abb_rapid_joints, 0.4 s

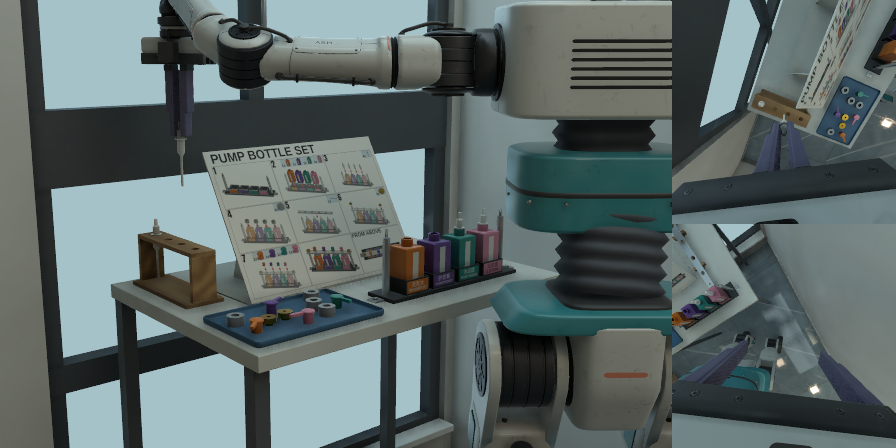R joints 150 47 -110 115 -45 98 -117, 315 -199 421, 0 0 -100, 0 -100 0, 128. L joints 86 91 -58 66 -102 115 -49, 295 698 309, 0 1 -100, -36 -93 -1, 12. Torso joints 391. Base. Camera -1287 417 465, 98 0 -21, 0 -100 0
T_ROB_R: MoveAbsJ [149.5,47.3,-110.4,114.6,-44.6,97.8,-116.8], vmax, fine, tool0;
T_ROB_R: g_MoveTo 128.0;
T_ROB_L: MoveAbsJ [85.7,90.9,-58.2,65.7,-102.4,114.9,-48.9], vmax, fine, tool0;
T_ROB_L: g_MoveTo 11.5;
Set_torso [390.9];
Set_base [0.0,0.0,0.0];

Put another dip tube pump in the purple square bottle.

T_ROB_R: MoveAbsJ [149.8,47.2,-110.7,114.5,-44.5,97.7,-116.9], vmax, fine, tool0;
T_ROB_L: MoveAbsJ [72.3,95.3,-46.6,74.7,-95.6,115.5,-42.2], vmax, fine, tool0;
T_ROB_L: g_MoveTo 0.4;
Set_base [-0.1,0.1,0.0];
